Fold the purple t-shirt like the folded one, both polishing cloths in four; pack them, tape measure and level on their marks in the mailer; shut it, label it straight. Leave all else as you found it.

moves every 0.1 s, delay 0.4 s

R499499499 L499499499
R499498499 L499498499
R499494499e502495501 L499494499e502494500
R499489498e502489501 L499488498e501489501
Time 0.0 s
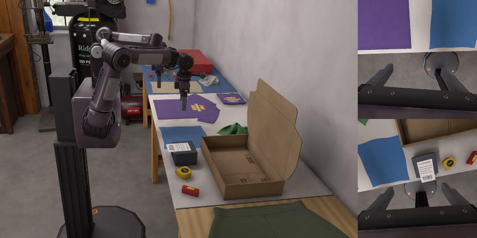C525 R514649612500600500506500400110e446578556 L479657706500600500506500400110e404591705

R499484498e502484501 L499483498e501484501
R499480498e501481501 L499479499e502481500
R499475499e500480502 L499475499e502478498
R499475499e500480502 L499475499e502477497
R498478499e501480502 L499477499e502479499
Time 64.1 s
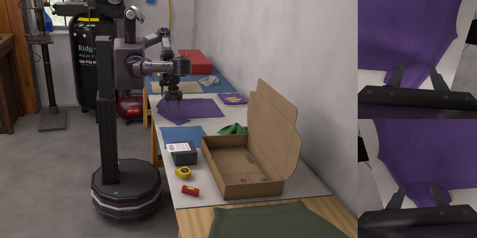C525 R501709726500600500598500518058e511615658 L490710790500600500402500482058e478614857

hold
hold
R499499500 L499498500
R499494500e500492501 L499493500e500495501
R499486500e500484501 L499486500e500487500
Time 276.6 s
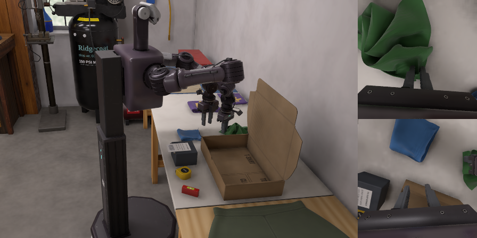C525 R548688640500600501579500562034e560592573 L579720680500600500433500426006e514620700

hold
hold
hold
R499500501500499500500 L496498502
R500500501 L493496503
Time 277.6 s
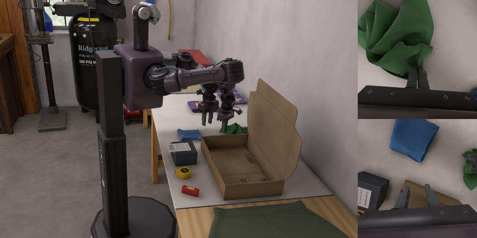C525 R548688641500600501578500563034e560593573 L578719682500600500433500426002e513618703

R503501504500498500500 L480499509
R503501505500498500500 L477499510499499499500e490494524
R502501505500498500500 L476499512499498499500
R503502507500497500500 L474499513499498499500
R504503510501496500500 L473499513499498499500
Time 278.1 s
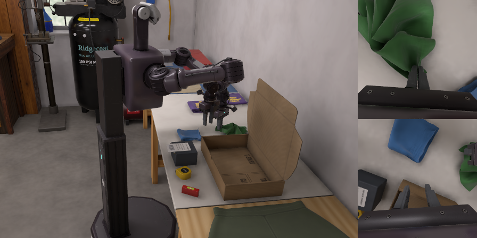C525 R550689642500600500575500566034e561593575 L570718686501600499435500424002e509616717

R505503514501496501500 L473499513
R506504518501496501500 L473499513499499500500
R508505521501496501500 L473499513499498499500
R509505523501496501500 L473499513
R509505524501496501500 L475499513499498500500
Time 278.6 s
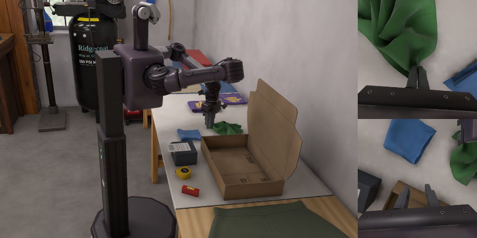C525 R553690647499600501571500570034e561594579 L557718694503600498437500422002e500613732

R508506524501496500500 L476500511499498500500e481496515
R508506523501496500500 L478500510500499499500
R508505522501496501500 L481499509500499499500
R507504519501496501500 L484499508499498499500
R505504516501496501500 L487499506499498499500
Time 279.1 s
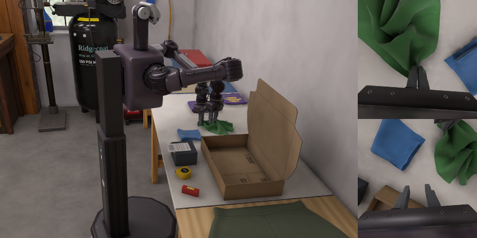C525 R559694660497600502565500576034e562596590 L543717702505600496440500420002e489612744

R503503511501496501500 L491499504
R502501506501496500500 L494499502500498499500
R501500502
R500499500501499500500
hold
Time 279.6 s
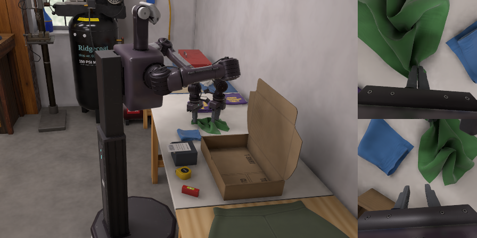C525 R563697670494600503559501581034e561598599 L536717706507600495442500419002e481611750

L499500499
hold
hold
R499499498e499497502 L500499499
R500499497 L500499498
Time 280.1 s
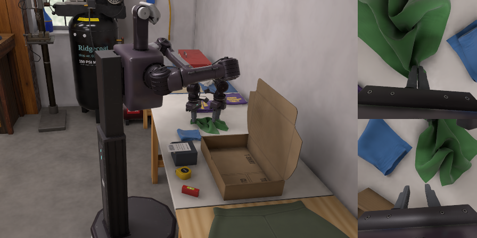C525 R563697671494600504557500582034e561598599 L535717706507600495443500418002e480611750

hold
hold
R499500499
hold
R499501500500497500500
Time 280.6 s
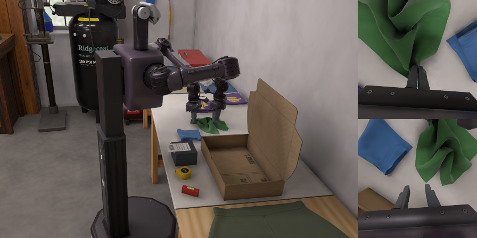C525 R564697670494600504557500582034e561597599 L535717706507600495443500418002e480611750

R500503501500492499500
R500507503499488498500
R501510505499487498500
R501514508500487499500
R501517510500487499500
R501518510500487498500 L500500499
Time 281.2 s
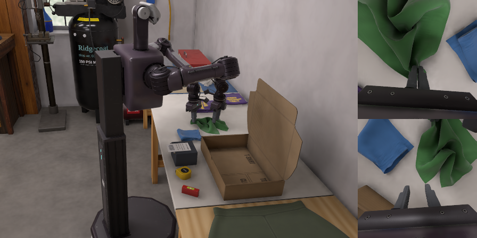C525 R564698671495600503548500588034e561598602 L535717706507600495443500418002e480611750

R501518509500487498500
R501517509500487498500
R501515508500487498500
R501511507500487498500
R501508504500487498500
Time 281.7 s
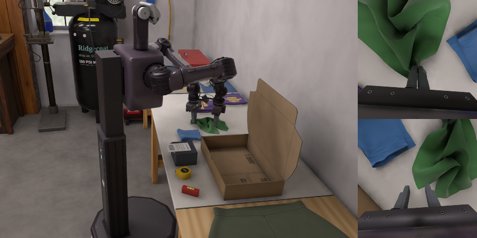C525 R565708677497600501524500597034e558602611 L535718706507600495443500418002e481611750

R501506501500490499500
R500504500
R499505499
R500507498
R500509498
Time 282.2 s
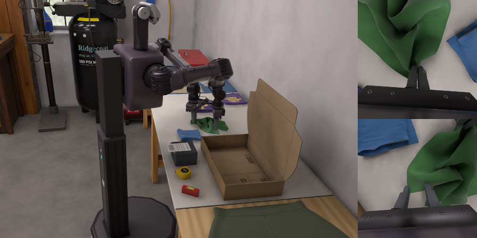C525 R566714680500600500501500600034e556604617 L535718706507600495443500418002e480611750

R499509499
R499507499
R499504499
R499502499
R499501499
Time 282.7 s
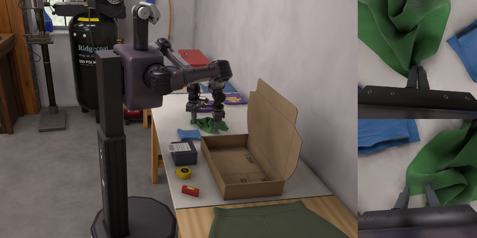C525 R566719680500600500500500600034e556607618 L535718706507600495443500418002e480611750

R499501499500500500494
R499501500
R499501501500500500490
R499501502
R499501502500499500492
R499501501
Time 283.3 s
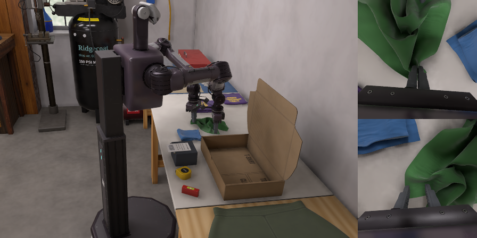C525 R566720680500600500500500600034e555608619 L535718706507600495443500418002e481611750

R499501501500500500495
R499501501
R498501501501500500496
R498501502
R499501502500500500495
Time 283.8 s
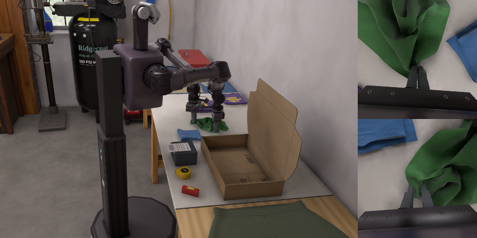C525 R566720682500600500499500600012e555609620 L535718706507600495443500418002e481611750

R499501502
hold
hold
R499501499
hold
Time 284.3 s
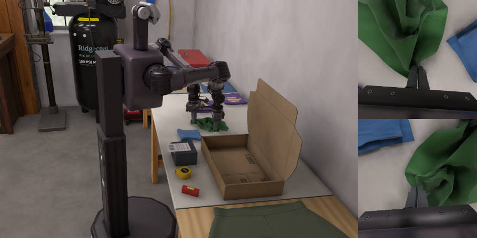C525 R566720683501600500500500600002e554609622 L535718706507600495443500418002e481611750

hold
R499496499500502501500 L499495499
R499491498500504501500e500494500 L498490498500499501500
R499484496500504500500 L497483497501498502500
R499477495500504500500 L495478496501498501500
R499472495500504500500 L495474496501498501500e499486500
R499470494500504500500 L494472496e498484500
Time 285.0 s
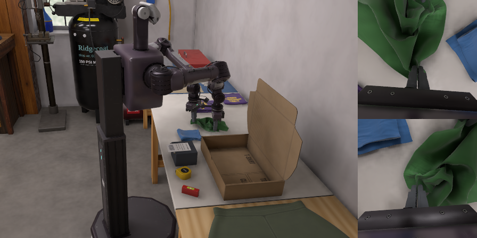C525 R566718684500600500503500600002e554608621 L535716706507600495444500417002e480611750

R499470495500504500500 L494472495500498501500
R499472494500504500500 L494474495501498501500
R499473494500504500500 L494475495501498502500
R499475494500504500500 L493476494501497502500
R499475493500504500500 L493476493501497501500e500484497
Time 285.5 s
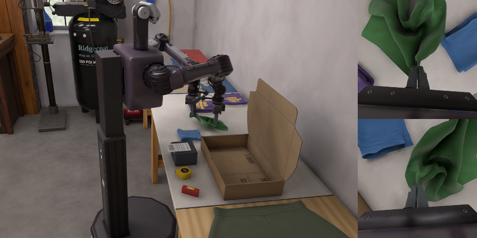C525 R566704682500600500510500599002e556599616 L532702704505600496447500415002e478603751

R499474493500505500500 L491477492501498501500e500477495
R499474493500505500500 L491477491500498502500e499478495
R499475492500505500500 L491476491500497502500e499481495
R499475492500504500500 L490477491501497501500e498479494
R500475493500504500500 L490477491501497501500e498476492
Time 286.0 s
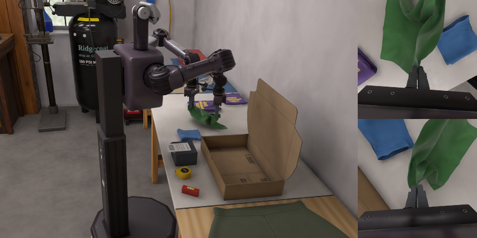C525 R566690679500600500518500598002e556591610 L528689702503600498450500413002e476594751

R499476494500505501500 L491478491501497502500e498476491
R499477493499505500500 L493478492500497502500e498483493
R499478494500503500500e494484497 L493478492500498501500e496488496
R498478495500502500500e491480496 L493478492500498500500e494484494
R498476494500503500500e492483496 L493477491500498500500e493480492
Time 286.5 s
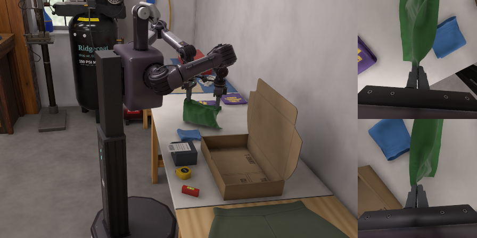C525 R565676675500600501527500596002e556584604 L523676697501600500455500411002e474582747

R498476494e494487495 L493476491500498500500e494483492
R499476494500502500500e493485496 L494477491e493483492
R500478494500503500500e491483497 L494479491500498500500e493482490
R500481495500503500500e492487498 L495480492e494486492
R499484495500502500500 L495483493500498501500e496492495
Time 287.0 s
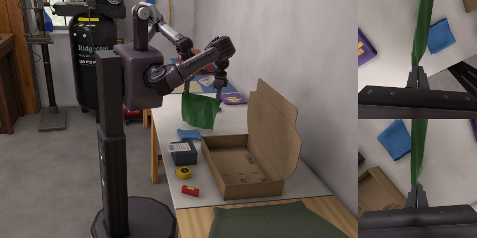C525 R564663673500600500532500595002e552574601 L520663693500600500459500409002e470573744

R499489496499502500500 L496488495500498501500
R500493498499502499500 L497493497
R500496499 L498497499500499500500
R500499499500501500500
hold
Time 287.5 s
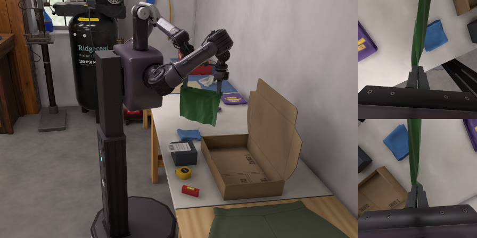C525 R564654671500600500536500593002e548568598 L518654690500600500462500407002e466566741

L499499499
R500500498
hold
hold
hold
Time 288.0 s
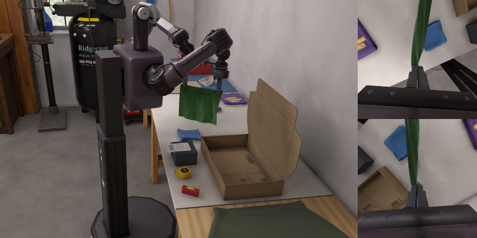C525 R564653671500600500537500593002e548568598 L517653690500600499463500407002e466566741

hold
hold
hold
hold
hold
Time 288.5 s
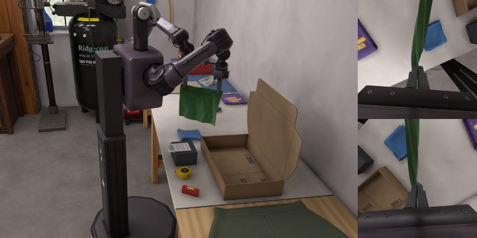C525 R564653671500600500537500593002e548568598 L517653690500600500463500407002e466566741

hold
hold
hold
hold
hold
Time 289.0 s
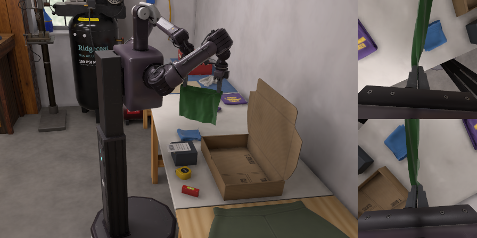C525 R564653671500600500537500593002e548568598 L517653690500600500463500407002e466566741

hold
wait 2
B500499503
B499497512
B498493525
B497490539
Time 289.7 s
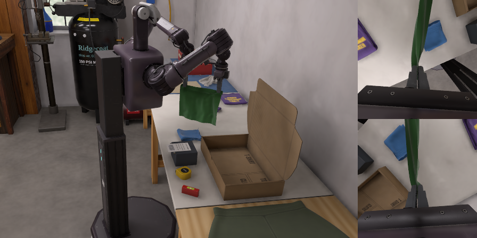C525 R564653671500600500537500593002e548568598 L517653690500600500463500407002e466566741

B497487551
B496484560
B496482566
B496481571
B496481573
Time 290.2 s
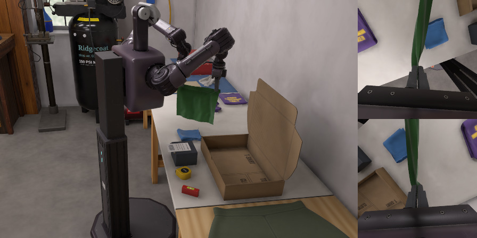C525 R559653679500600500527500596002e552568606 L511653693500600500474500404002e453566738

B495481571
B495482566
B496484560
B497487551
B498490539
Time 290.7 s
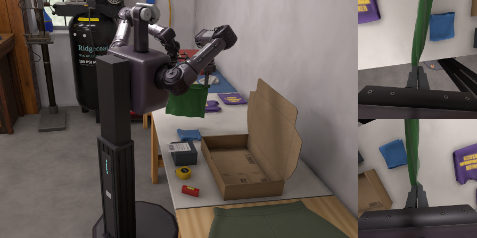C525 R545653697500600500500500600002e557568624 L494653697500600500500500400002e427566725

B498493526
B499497513
hold
hold
hold
